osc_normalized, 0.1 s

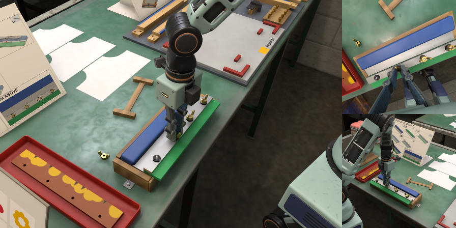R 402 177 912, -1 1 -100, 14 -99 -1, 14. Base. Camera 12 571 1520, 51 -49 -70, -65 -75 5

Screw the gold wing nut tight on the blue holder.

[-0.001, 0.000, -0.002, -0.002, 0.001, -0.347, 1.00, 0.000, 0.000, 0.000]
